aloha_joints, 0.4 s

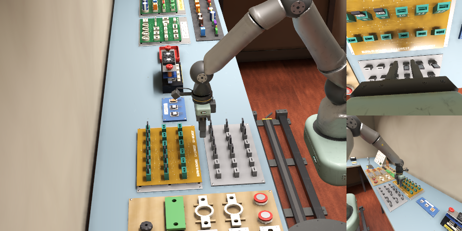R joints -12 25 -11 111 7 44 -3, 512 22 887, 1 0 -100, 1 -100 0, 34. Torso joints 463. Base. Camera 632 1659 1984, -1 -85 -53, -100 4 -4
[-0.203, 0.439, -0.190, 1.937, 0.116, 0.770, -0.059, 0.31, 0.463, 0.000, 0.000, 0.000]

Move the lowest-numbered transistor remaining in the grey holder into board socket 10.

[-0.166, 0.262, -0.212, 2.220, 0.087, 0.667, -0.114, 0.31, 0.463, 0.000, 0.000, 0.000]
